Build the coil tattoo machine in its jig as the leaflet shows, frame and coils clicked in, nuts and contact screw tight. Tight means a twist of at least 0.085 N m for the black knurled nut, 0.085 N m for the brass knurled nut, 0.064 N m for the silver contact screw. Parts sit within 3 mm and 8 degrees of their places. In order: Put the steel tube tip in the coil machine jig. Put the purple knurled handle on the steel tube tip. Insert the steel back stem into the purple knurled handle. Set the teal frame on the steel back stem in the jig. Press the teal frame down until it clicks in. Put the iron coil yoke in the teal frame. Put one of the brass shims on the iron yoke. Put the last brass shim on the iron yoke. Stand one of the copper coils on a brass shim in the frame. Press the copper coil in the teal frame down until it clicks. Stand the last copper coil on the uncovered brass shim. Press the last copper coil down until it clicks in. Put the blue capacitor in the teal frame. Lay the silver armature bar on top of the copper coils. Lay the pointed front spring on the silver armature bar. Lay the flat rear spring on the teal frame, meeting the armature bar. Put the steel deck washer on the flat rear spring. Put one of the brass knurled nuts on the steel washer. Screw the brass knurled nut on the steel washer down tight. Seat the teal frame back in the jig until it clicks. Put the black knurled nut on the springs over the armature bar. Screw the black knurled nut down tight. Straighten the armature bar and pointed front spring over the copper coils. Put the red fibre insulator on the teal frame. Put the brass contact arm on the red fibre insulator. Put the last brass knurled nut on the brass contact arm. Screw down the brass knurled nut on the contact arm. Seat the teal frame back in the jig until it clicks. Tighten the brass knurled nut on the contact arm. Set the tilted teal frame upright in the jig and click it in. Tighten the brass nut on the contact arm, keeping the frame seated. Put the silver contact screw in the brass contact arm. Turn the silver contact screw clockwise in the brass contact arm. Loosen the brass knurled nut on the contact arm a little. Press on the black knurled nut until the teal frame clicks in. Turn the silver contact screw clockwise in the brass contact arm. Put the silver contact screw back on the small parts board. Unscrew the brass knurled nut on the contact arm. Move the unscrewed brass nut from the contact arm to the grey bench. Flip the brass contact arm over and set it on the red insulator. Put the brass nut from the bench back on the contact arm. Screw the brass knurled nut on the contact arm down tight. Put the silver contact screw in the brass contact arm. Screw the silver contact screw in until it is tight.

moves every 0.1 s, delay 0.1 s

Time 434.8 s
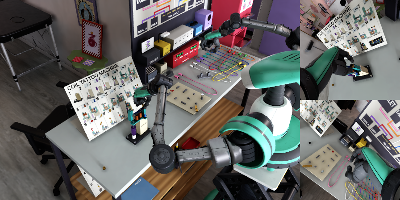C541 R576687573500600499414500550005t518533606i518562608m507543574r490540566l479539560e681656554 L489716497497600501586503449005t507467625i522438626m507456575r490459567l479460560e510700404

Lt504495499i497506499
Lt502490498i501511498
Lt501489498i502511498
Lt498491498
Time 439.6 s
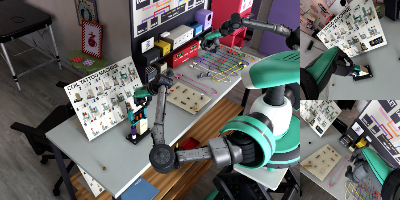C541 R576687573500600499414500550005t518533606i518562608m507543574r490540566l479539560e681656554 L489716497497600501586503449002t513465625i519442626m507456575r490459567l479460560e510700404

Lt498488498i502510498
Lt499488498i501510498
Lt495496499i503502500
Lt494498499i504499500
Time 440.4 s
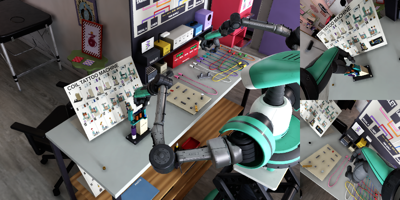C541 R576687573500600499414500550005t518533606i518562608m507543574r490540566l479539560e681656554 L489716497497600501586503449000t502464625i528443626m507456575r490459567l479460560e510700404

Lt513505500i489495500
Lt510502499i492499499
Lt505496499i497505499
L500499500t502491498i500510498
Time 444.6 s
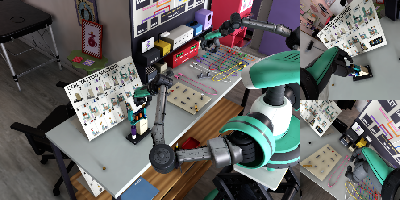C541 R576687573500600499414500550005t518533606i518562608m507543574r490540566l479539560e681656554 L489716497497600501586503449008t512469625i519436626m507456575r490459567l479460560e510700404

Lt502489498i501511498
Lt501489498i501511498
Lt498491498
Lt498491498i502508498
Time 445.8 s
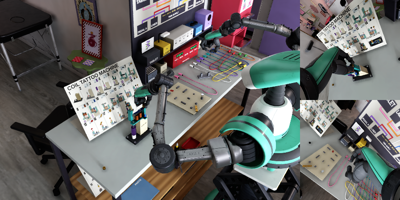C541 R577687573499600499414500550005t518533606i518562608m507543574r490540566l479539560e681656554 L490716497497600501586503448000t511464626i523447626m507456575r490459567l479460560e510700405

Lt493497499i503497500
Lt491500499i505494501
Lt495501499i503494501
Lt502504499i498493500
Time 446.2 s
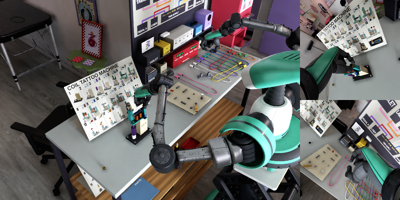C541 R576687573500600499414500550005t518533606i518562608m507543574r490540566l479539560e681656554 L489716497497600501586503449000t503463625i527444626m507456575r490459567l479460560e510700404

Lt508506500i492493500
Lt511506500i490494500
Lt499499500i501501500
Lt501501500i498500500
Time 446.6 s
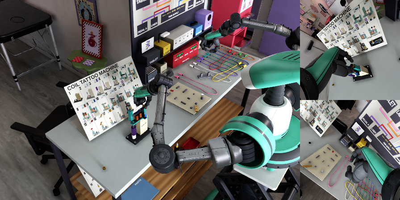C541 R576687573500600499414500550005t518533606i518562608m507543574r490540566l479539560e681656554 L489716497497600501586503449007t510468625i520437626m507456575r490459567l479460560e510700404

Lt504502499i496499499m499501500r500501499l500501499
Lt506503499
hold
Lt501498500i498500500
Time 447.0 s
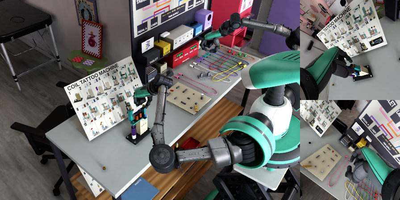C541 R576687573500600499414500550005t518533606i518562608m507543574r490540566l479539560e681656554 L489716497497600501586503449009t514470624i517436625m506456575r490460566l479461560e510700404

Lt500495500i499503500
hold
Lt500495500i500504500
Lt500501500i500504500
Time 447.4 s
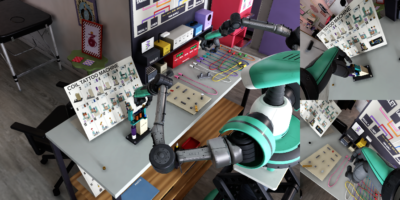C541 R576687573500600499414500550005t518533606i518562608m507543574r490540566l479539560e681656554 L489716497497600501586503449005t515467624i515438625m506457575r490460566l479461559e510700404

Li500504500
Lt500498500i500501500
Lt501493498i501504498m500500498r500500499l500500499
Lt501490498i501506498m500500497r500500497l500500497
hold
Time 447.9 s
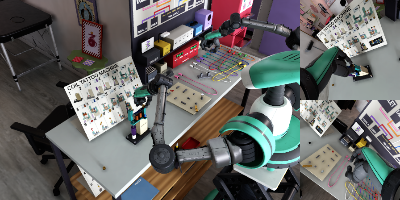C541 R576687573500600499414500550005t518533606i518562608m507543574r490540566l479539560e681656554 L489716497497600501586503449003t515467625i516441625m506456574r490460566l479461559e510700404

Li501506498m500500497r500500497l501500497
Lm500500497r500500497l501499498
Lm500500497l500499498
Lm500500497r500500497l500500498
hold
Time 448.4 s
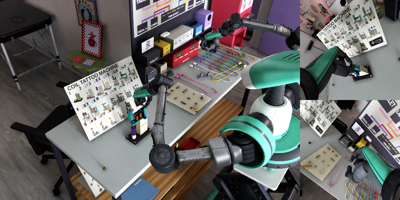C541 R576687573500600499414500550005t518533606i518562608m507543574r490540566l479539560e681656554 L489716497497600501586503449002t515466625i516441625m506456569r491460560l479460554e510700404

Lm500500497r499499498l500499498
hold
Lm500500497
Lr500499499
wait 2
Lt501494498i501505498m500500501r500500501l500500501
Lt500503500i500497500m500500502r500501502l500500502
Lt500505500i500495500m500500503r500501503
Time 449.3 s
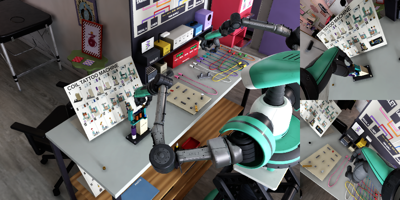C541 R576687573500600499414500550005t518533606i518562608m507543574r490540566l479539560e681656554 L489716497497600501586503449002t515466625i516441625m506456565r490459558l478459553e510700404

Lm500500503l501501502
Lm500500503r500500502
Lt501501500i499499500r500500502l500500502
Lm500500502r500500502
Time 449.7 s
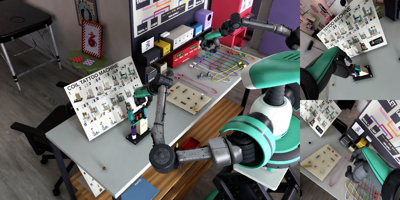C541 R576687573500600499414500550005t518533606i518562608m507543574r490540566l479539560e681656554 L489716497497600501586503449009t515470625i516436625m506456569r490460562l479460556e510700404

Lt501497500i499504500
Lt501492499i501508499r500500501l501500501
Lt501488498i502512498m500500501r500500501
Lt498490498i501510498
Li501509498
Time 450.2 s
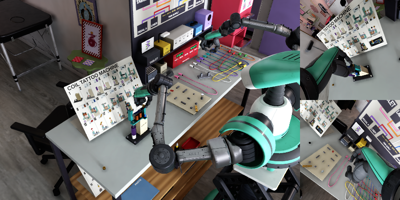C541 R576687573500600499414500550005t518533606i518562608m507543574r490540566l479539560e681656554 L489716497497600501586503449003t517466625i516441625m506456570r490460563l479460557e510700404

Lt498491498i502509497m500500501
Lt497491498i503509497r500500501
Lt497490498i503509497l500500501
Lt497489498i504509497
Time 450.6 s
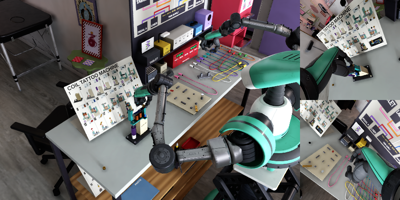C541 R576687573500600499414500550005t518533606i518562608m507543574r490540566l479539560e681656554 L489716497497600501586503449002t515466625i517442625m506456572r490460564l479460557e510700404

Lt496488498
Li502510497
Lt497488498
Lt493497499i502500501
